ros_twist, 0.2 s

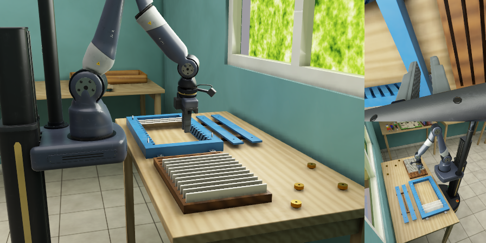R 386 -36 90, 0 15 -99, -1 -99 -15, 18. Base. Camera 5 -1312 448, 27 93 -24, 96 -28 0

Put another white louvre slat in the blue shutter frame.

twist: {linear: {x: -0.007, y: -0.234, z: 0.004}, angular: {x: -0.39, y: 0.00, z: 0.00}}
gripper: {position: 0.018}
cmd_vel: {linear: {x: 0.000, y: 0.000}, angular: {z: 0.00}}
